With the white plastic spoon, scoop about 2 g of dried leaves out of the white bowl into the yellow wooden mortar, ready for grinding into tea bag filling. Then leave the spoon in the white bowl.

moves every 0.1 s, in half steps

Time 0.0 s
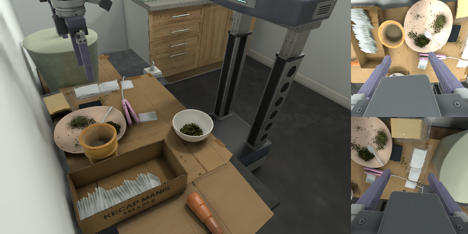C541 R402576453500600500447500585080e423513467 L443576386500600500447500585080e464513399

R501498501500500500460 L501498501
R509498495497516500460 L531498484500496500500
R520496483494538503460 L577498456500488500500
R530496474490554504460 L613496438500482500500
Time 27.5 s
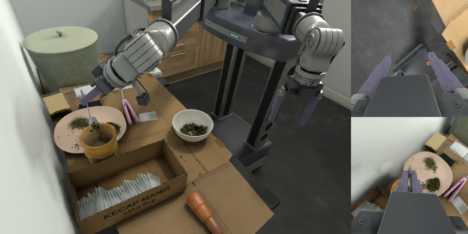C541 R443590371431568525536503593005e494547380 L590610378500600500401500511080e592547403

R531412486520486544500
R533406488519484546500
R533406491518486544500
R520436495511490528500
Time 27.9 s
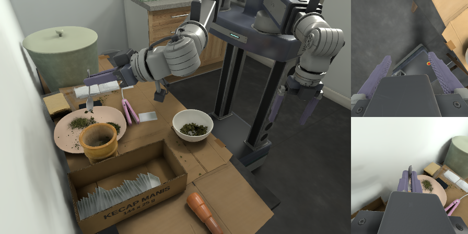C541 R450572368411539524526500597005e511547378 L590610378500600500401500511080e592547403

R507472499
hold
hold
hold
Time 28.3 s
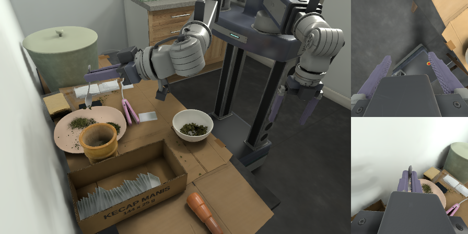C541 R451569367409534523524499597005e514547378 L590610378500600500401500511080e592547404

hold
hold
hold
hold
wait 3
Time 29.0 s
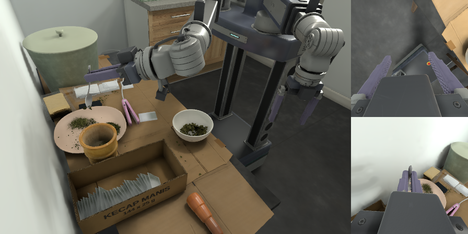C541 R451569368409534523524499597005e513547378 L590610378500600500401500511080e592547403

R518514516497502491500
R542534532495502483500
R570554552491502473500
R586570567489504463500
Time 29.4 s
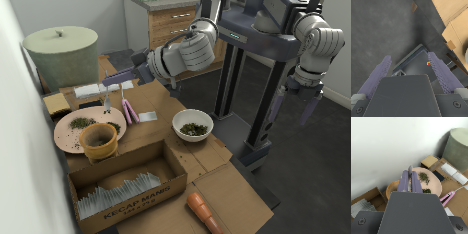C541 R461577375415547522525500597005e518547384 L590610378500600500401500511080e592547403

R595576573489504460500
R598574573488504459500
R599570571488504459500
R599566571488504459500
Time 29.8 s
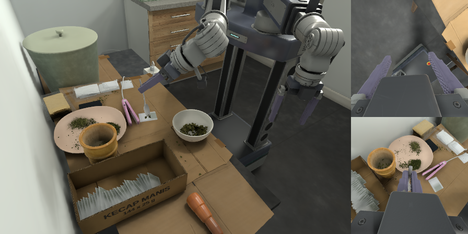C541 R481592389432571519527500596005e527547400 L590610378500600500401500511080e592547403

R599560571488504459500
R598554570488504459500
R581542558489504466500
R557528542492502474500
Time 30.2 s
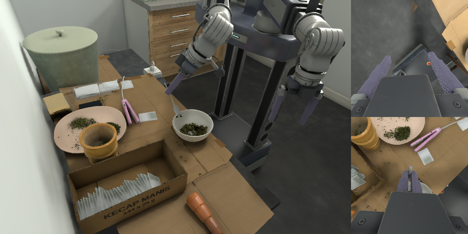C541 R500602402453587514530501595005e533547417 L590610378500600500401500511080e592547403

R531514523
R511504509500500494500
hold
hold
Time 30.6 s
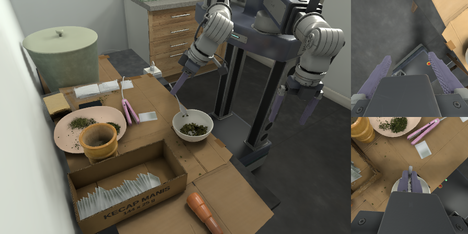C541 R502603404457589514530500595005e534547420 L590610378500600500401500511080e592547403

hold
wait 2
R499506501e500508500 L499506501e500508500
R499520501e500522500 L499520501e500522500
R499538501e499536501 L499538501e500536500
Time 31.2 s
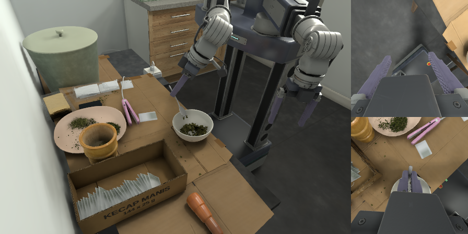C541 R502605404456589514530500595005e533549420 L590612378500600500401500511080e592549403

R499552501e494546503 L499550501e500546500
R499560501e491548503 L499560501e500548500
R499556501e494546503 L499558501e500546500
R499556501e497546503 L500558503e500546500
